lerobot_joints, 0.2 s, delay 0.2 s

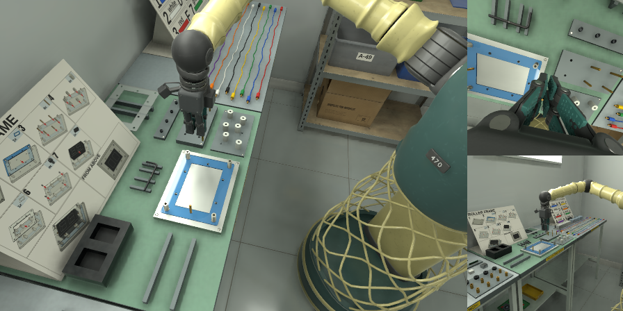R joints 117 57 62 108 102 81 -101, 706 -325 979, 0 0 -100, -54 -84 1, 5. Torso joints 605. Base. Camera 843 234 1568, -26 -57 -77, -94 34 6
{"j1.pos": 117.2, "j2.pos": 57.3, "j3.pos": 61.7, "j4.pos": 108.1, "j5.pos": 102.2, "j6.pos": 81.4, "j7.pos": -101.1, "grip.pos": 4, "t1.pos": 604.6, "forward.pos": 0.0, "left.pos": 0.0, "turn_left.pos": 0.0}

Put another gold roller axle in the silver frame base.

{"j1.pos": 115.7, "j2.pos": 47.9, "j3.pos": 63.2, "j4.pos": 108.0, "j5.pos": 104.3, "j6.pos": 78.4, "j7.pos": -92.8, "grip.pos": 0, "t1.pos": 604.2, "forward.pos": 0.2, "left.pos": 0.0, "turn_left.pos": 0.0}
